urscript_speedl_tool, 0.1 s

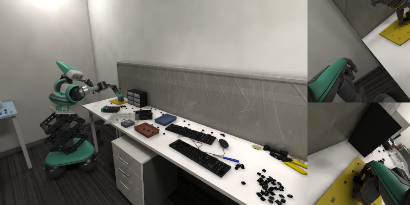R -456 698 2068, 0 100 -1, 82 0 -58, 9, tips 17 30 106, 18 64 107, 7 43 74, -10 40 66, -21 39 59. L -822 617 2195, 0 100 0, -71 0 -71, 28, tips 16 -17 107, 16 -76 108, 6 -43 75, -10 -40 66, -22 -39 59. Base. Camera 702, 0 33 95, 100 1 0

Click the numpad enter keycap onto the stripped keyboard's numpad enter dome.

speedl(in_tool([0.000, 0.000, 0.000, 0.00, 0.00, 0.00]), a=5) # right
rq_move(247) # right
set_thumb([0.000, 0.000, 0.000]) # right
set_index([0.000, 0.000, 0.000]) # right
set_middle([0.000, 0.000, 0.000]) # right
set_ring([0.000, 0.000, 0.000]) # right
set_little([0.000, 0.000, 0.000]) # right
speedl(in_tool([0.000, 0.000, 0.000, 0.00, 0.00, 0.00]), a=5) # left
rq_move(182) # left
set_thumb([0.000, 0.000, 0.000]) # left
set_index([0.000, 0.000, 0.000]) # left
set_middle([0.000, 0.000, 0.000]) # left
set_ring([0.000, 0.000, 0.000]) # left
set_little([0.000, 0.000, 0.000]) # left
set_base([0.000, 0.000, 0.00])
